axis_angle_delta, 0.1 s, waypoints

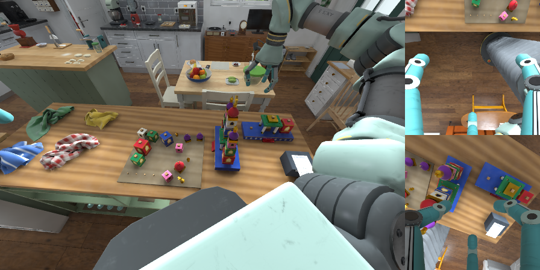R 474 -490 374, 1 0 -100, -57 -82 -1, 76, tips 0 -46 147, 40 23 146, -40 23 146. L 371 258 532, 0 0 -100, 0 -100 0, 142, tips 0 82 147, 71 -41 147, -71 -41 147. Base. Head -26 49. Camera 95 -35 671, 58 -28 -76, -44 -90 0

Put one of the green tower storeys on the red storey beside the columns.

right position: 1.7 10.0 3.9; rotation: 0.65 0.03 -0.76 0.5; gripper: 7.6; thumb: 0.0 0.0 0.0; index: 0.0 0.0 0.0; middle: 0.0 0.0 0.0
left position: 0.0 0.0 0.0; rotation: -0.83 -0.38 0.40 0.1
base: 0.0 0.0 0.0
head: 1.1 -0.1
